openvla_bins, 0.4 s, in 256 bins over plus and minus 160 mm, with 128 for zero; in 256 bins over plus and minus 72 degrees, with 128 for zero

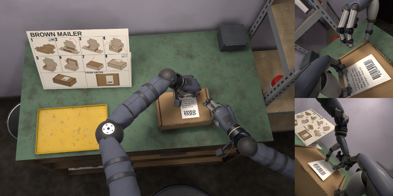R 263 56 1207, -28 -21 94, -39 -86 -31, 57, tips 15 10 124, 24 83 125, 6 83 125, -10 40 66, -21 39 59. L 180 -13 1268, 0 36 93, -98 19 -8, 35, tips 15 -21 124, 24 -72 126, 6 -71 125, -10 -40 66, -21 -39 60. Base. Camera 1266, 0 -36 -93

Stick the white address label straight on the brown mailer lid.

192 89 108 105 140 129 255 128 117 127 127 137 128 128 141 128 128 128 128 128 128 128 130 140 113 128 128 128 102 129 125 128 128 129 128 129 128 128 128 128 128 128 128 128 128 128 128
